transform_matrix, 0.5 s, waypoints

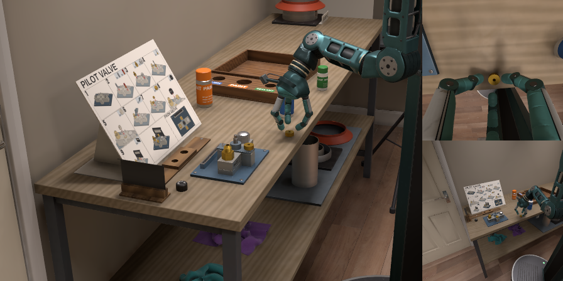R 245 -240 893, 5 -7 -100, -99 -15 -4, 39, tips 0 -28 152, 24 14 152, -24 14 152. Base. Camera 1144 1322 1636, -35 -85 -40, -92 40 -3
matrix: 0.148 -0.988 0.051 0.245 -0.986 -0.151 -0.066 -0.240 0.073 -0.040 -0.997 0.893; gripper: 0.039; thumb: 0.000 -0.028 0.152; index: 0.024 0.014 0.152; middle: -0.024 0.014 0.152
base: 0.000 0.000 0.000

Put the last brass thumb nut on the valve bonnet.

matrix: -0.032 -0.999 0.004 0.243 -0.999 0.032 -0.002 -0.242 0.002 -0.004 -1.000 0.865; gripper: 0.029; thumb: 0.000 -0.021 0.152; index: 0.020 0.012 0.152; middle: -0.020 0.012 0.152
